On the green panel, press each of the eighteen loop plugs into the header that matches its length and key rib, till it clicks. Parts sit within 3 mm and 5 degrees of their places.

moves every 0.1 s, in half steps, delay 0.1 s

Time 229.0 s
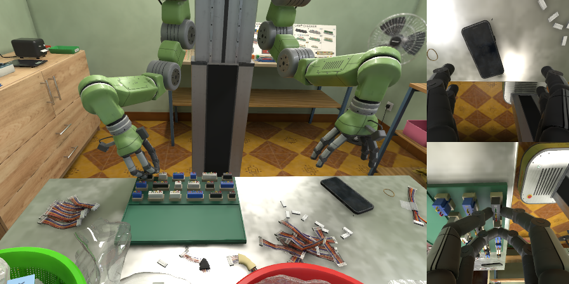C531 R461609394541591501497500600008t518487646i518511646m482505645r482495645e463559465 L598592390500600500400500496126t518574647i518426647m482426647r482574647e575543463

R501504503
R501510503
R501510503
hold
R501502503
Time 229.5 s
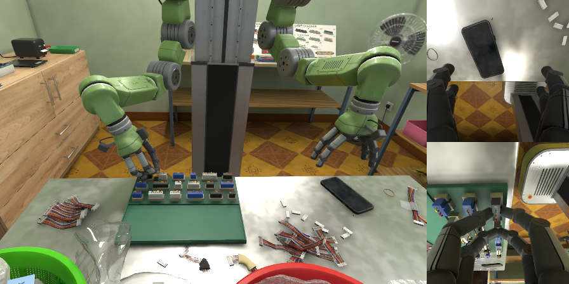C531 R461610394541591501497501600008t518487645i518511646m482505645r482495645e463559465 L598592391500600500400500496126t518574647i518426647m482426647r482574647e575543463

R499496502
hold
hold
hold
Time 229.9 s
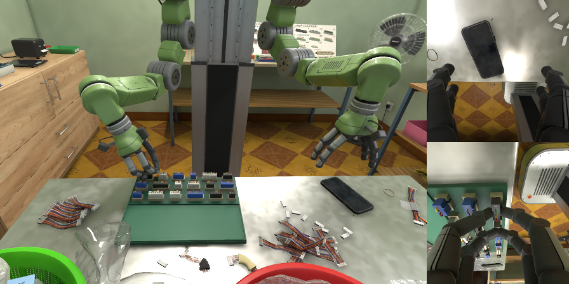C531 R461609394541591502497500600008t518487645i518511646m482505645r482495645e463559465 L598592390500600500400500496126t518574647i518426647m482426647r482574647e575543463

Rt500514494i500478490m500481490r500519490
Rt500501500i500499500m500499500r500501500
Rt500499500i500501500m500501500r500499500
Rt500499499i500501499m500501499r500499499
Rt500498499i500501499m500501499r500499499
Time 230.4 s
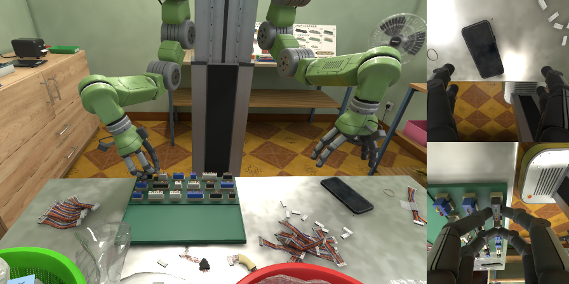C531 R461609394541591501497500600012t518485646i518514647m482507646r482493646e463559465 L598592390500600500400500496126t518574647i518426647m482426647r482574647e575543463

R499498502t500498500i500502500m500502500r500498500
Rt500497500i500503500m500503500r500497500
Rt500499500
Ri500502500m500508501r500493501
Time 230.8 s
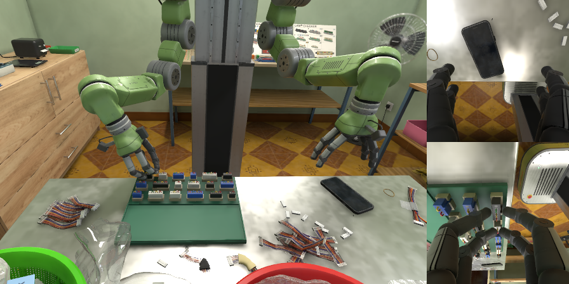C531 R461609394541591501497500600018t518482645i518516646m482510645r482490645e463559465 L598592390500600500400500496126t518574647i518426647m482426647r482574647e575543463

Rt500500501m500508501r500493501
R501494503i500501500r500494501
R501484503
R513476490m500502500r500498500
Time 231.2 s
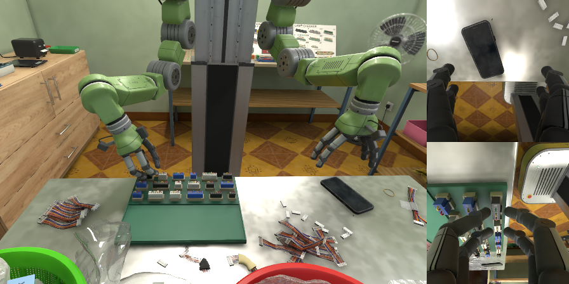C531 R461608394541591501497500600019t518482646i518518646m482517646r482483646e463558465 L598592390500600500400500496126t518574647i518426647m482426647r482574647e575543463

R536472472t500499500
R554478458
R560490454
R548498466
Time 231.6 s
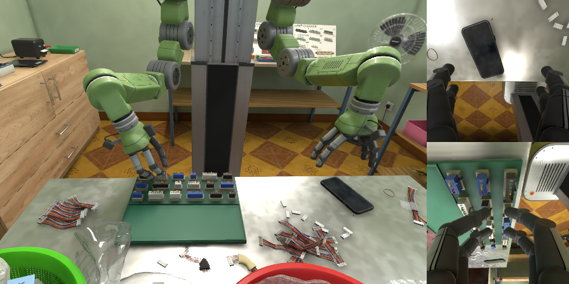C531 R471604387541591502496500600020t518482646i518518646m482518646r482482646e464558460 L598592390500600500400500496126t518574647i518426647m482426647r482574647e575543463

R524500485
hold
hold
hold
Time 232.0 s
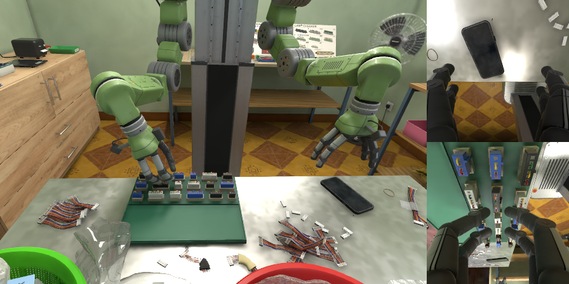C531 R474604384541591501496500600020t518481646i518518646m482518646r482482646e464558458 L598592390500600500400500496126t518574647i518426647m482426647r482574647e575543463

hold
R499512502
R497524501
R499524502
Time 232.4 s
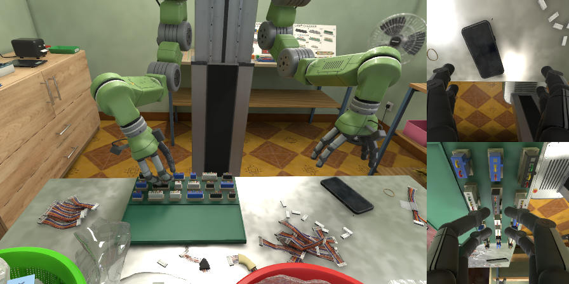C531 R474607384541591502496500600020t518481646i518518646m482518646r482482646e464559459 L598592390500600500400500496126t518574647i518426647m482426647r482574647e575543463

R500516500
hold
hold
hold
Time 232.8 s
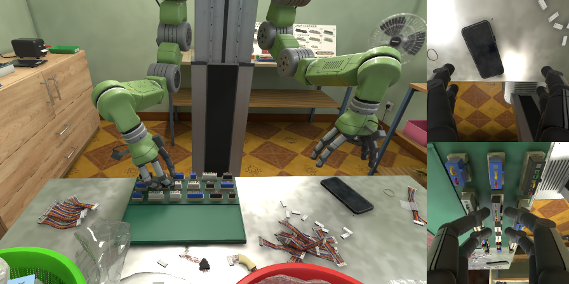C531 R474609384541591501497500600020t518481646i518518646m482518646r482482646e464559459 L598592390500600500400500496126t518574647i518426647m482426647r482574647e575543463

Rt500504500i500495500m500496500r500504500
hold
R499500502t500504500i500495500m500496500r500504500
Rt500504500i500495500m500496500r500504500
Rt500499500i500499500m500496500r500504500
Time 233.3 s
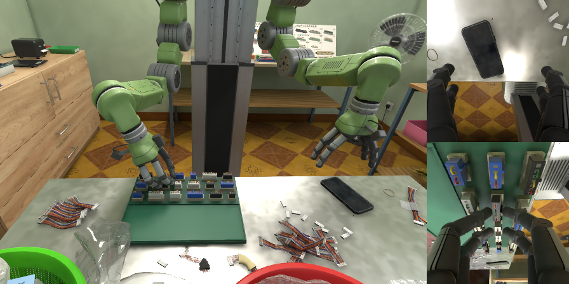C531 R474609384541591501497500600013t518485647i518514647m482514646r482486646e464559459 L598592390500600500400500496126t518574647i518426647m482426647r482574647e575543463

Rt500499500m500496500r500504500
Ri500500499m500495500r500504500
Rm500495500r500504500
Rm500495500r500504500
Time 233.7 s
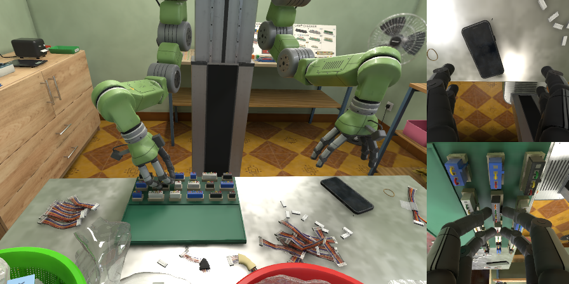C531 R474609384541591501497500600014t518484647i518514647m482509647r482491646e464559459 L598592390500600500400500496126t518574647i518426647m482426647r482574647e575543463

Rm500496500r500504500
Rt500511496i500485494m500486493r500514493
Rt500521490i500471485m500473483r500527483
Rt500528484i500462475m500464472r500536473
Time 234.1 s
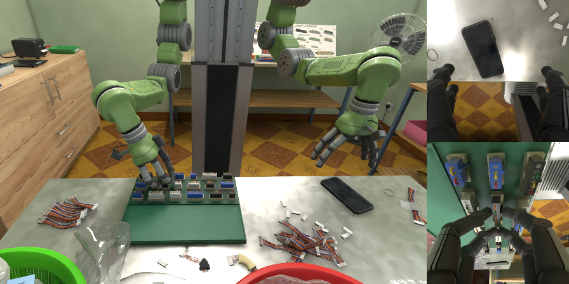C531 R474609384541591501497500600010t518486646i518512646m482505646r482494646e464559459 L598592390500600500400500496126t518574647i518426647m482426647r482574647e575543463

Rm500465474
R501502503i500463476m500465474
R502508505t500527485
R502510505
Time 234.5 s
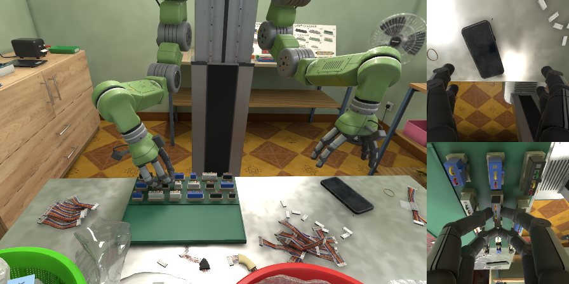C531 R474609384541591501497500600008t518488645i518511645m482504645r482495645e464559459 L598592390500600500400500496126t518574647i518426647m482426647r482574647e575543463

R502510505
R500506504
R500500504
R499498502
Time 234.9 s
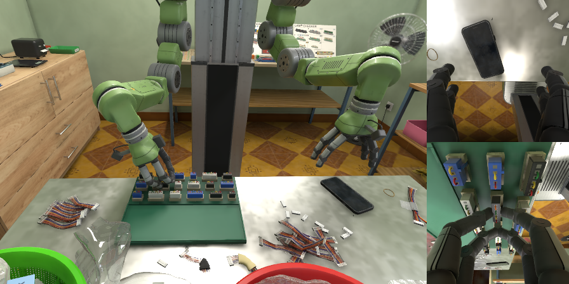C531 R474609384540591501496501600008t518488645i518511645m482504645r482495645e464559459 L598592390500600500400500496126t518574647i518426647m482426647r482574647e575543463

R499498502
hold
hold
R501504503
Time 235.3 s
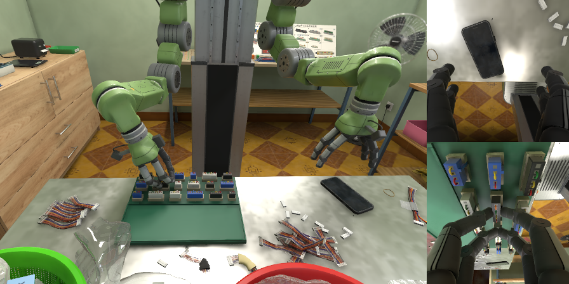C531 R474609384541591501496500600008t518488645i518511645m482504645r482495645e464559459 L598592390500600500400500496126t518574647i518426647m482426647r482574647e575543463

R502510505
R504516506
R504520506
R503518508
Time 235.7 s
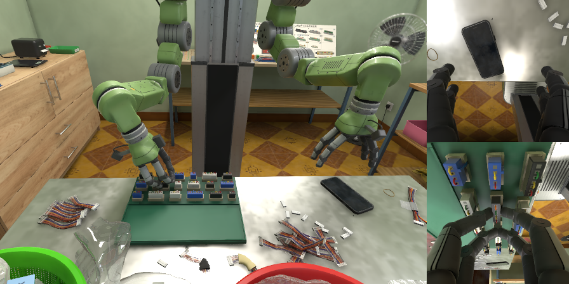C531 R474610384540591500496501600008t518488645i518512645m482504645r482495645e465560459 L598592391500600500400500496126t518574647i518426647m482426647r482574647e575543463

R503514508
R500504504
R499496502
R499494502
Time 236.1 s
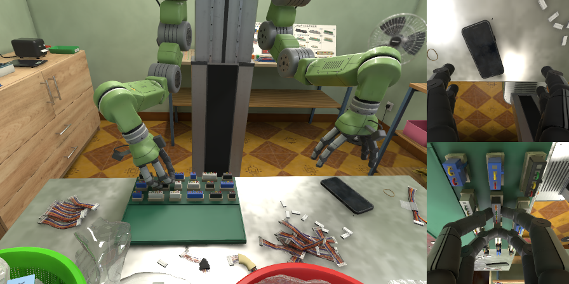C531 R474610384540592501496501600008t518488645i518512645m482504645r482495645e464560459 L598592390500600500400500496126t518574647i518426647m482426647r482574647e575543463

hold
hold
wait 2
R499496502
R499494502
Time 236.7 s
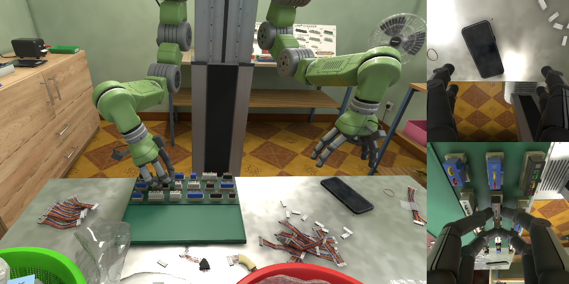C531 R474609385541591501496500600008t518488645i518511646m482504645r482495645e464559459 L598592390500600500400500496126t518574647i518426647m482426647r482574647e575543463

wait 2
Rt500514493i500479490m500480489r500520489
Rt499500500i500499500m500499500r500501500
Rt500499500i500501500m500501500r500499500
Rt500499500m500501500r500499500
Rt500499499i500501499m500501499r500499499
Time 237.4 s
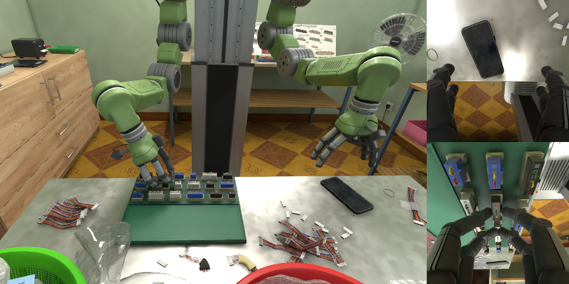C531 R474609385541591501497500600013t518485646i518514647m482507646r482493646e464559459 L598592390500600500400500496126t518574647i518426647m482426647r482574647e575543463

Rt500498499i500502499m500502499r500498499
Rt500497500i500503500
Rt500498500i500502500m500502500r500498500
R499492502t500500501m500507501r500493501
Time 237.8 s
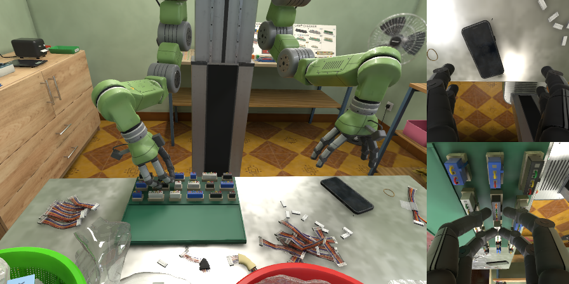C531 R474609384541591501497500600018t518483646i518516646m482509645r482491645e464559459 L598592390500600500400500496126t518574647i518426647m482426647r482574647e575543463

R499480502m500508501r500492501
R499462502t500495501i500506501m500512501r500489501
R501444503t500489501i500511501m500514501r500486501
R493430506501504503500t500485500i500515500m500516500r500484500
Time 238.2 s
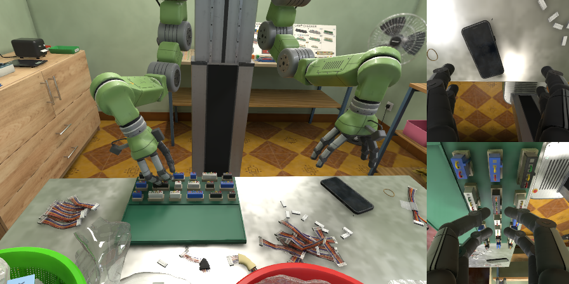C531 R474601384541591501497500600028t518477647i518522647m482521647r482479646e464557458 L598592390500600500400500496126t518574647i518426647m482426647r482574647e575543463

R480424511500512504500r500488500
R454438521501528512500
R422468533503548517500i500503500m500503500
R401494541505560522500
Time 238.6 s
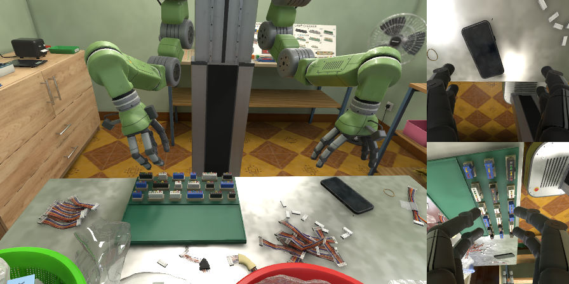C531 R464590388533594494517501599050t518467646i518532646m482532646r482468646e464554463 L598592390500600500400500496126t518574647i518426647m482426647r482574647e575543463

R393504544509564524500
R407504537511556520500
R434504525509540515500
R463502514507522510500
